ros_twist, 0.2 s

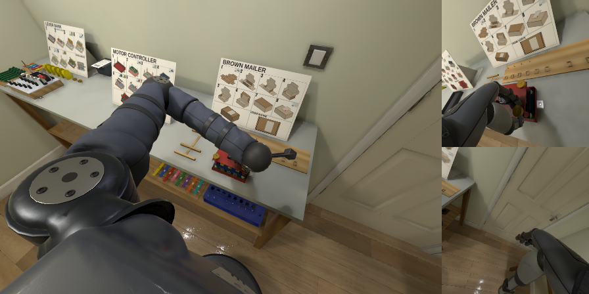R 358 -452 331, 0 0 -100, 100 0 0, 96, tips 15 -12 123, 21 106 124, 4 106 125, -13 107 122, -28 104 102. L 432 188 92, -2 -2 -100, -71 -70 3, 20, tips 15 -29 124, 24 -63 126, 6 -64 126, -10 -40 66, -21 -39 60. Base. Head 38 50. Camera 111 48 618, 50 40 -77, 62 -78 0

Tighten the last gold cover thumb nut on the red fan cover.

right_twist: {linear: {x: 0.000, y: 0.000, z: 0.000}, angular: {x: 0.00, y: 0.00, z: 0.00}}
right_gripper: {position: 0.096}
right_thumb: {thumb_x: 0.000, thumb_y: 0.000, thumb_z: 0.000}
right_index: {index_x: 0.000, index_y: 0.000, index_z: 0.000}
right_middle: {middle_x: 0.000, middle_y: 0.000, middle_z: 0.000}
right_ring: {ring_x: 0.000, ring_y: 0.000, ring_z: 0.000}
right_little: {little_x: 0.000, little_y: 0.000, little_z: 0.000}
left_twist: {linear: {x: 0.005, y: 0.002, z: 0.000}, angular: {x: 0.00, y: 0.00, z: -1.83}}
left_gripper: {position: 0.003}
left_thumb: {thumb_x: 0.009, thumb_y: -0.088, thumb_z: -0.034}
left_index: {index_x: -0.008, index_y: 0.040, index_z: -0.017}
left_middle: {middle_x: -0.005, middle_y: 0.058, middle_z: -0.020}
left_ring: {ring_x: 0.000, ring_y: -0.005, ring_z: -0.010}
left_little: {little_x: -0.003, little_y: -0.002, little_z: -0.012}
cmd_vel: {linear: {x: 0.000, y: 0.000}, angular: {z: 0.00}}
head: {pan: 0.00, tilt: 0.00}
